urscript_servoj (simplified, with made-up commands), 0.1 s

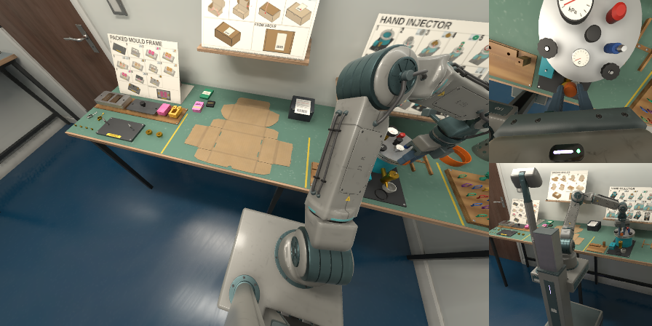R joints -10 43 -73 100 44 71 -99, 449 -310 146, 1 0 -100, 42 -91 1, 25. Torso joints 464. Base. Camera -10 168 635, 51 14 -85, 26 -97 0
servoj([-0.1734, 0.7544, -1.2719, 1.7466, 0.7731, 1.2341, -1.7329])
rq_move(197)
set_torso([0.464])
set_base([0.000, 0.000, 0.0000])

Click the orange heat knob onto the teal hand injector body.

servoj([-0.3607, 0.7644, -1.3780, 1.8916, 0.8140, 1.2041, -1.4624])
rq_move(220)
set_base([0.000, 0.000, -0.0002])
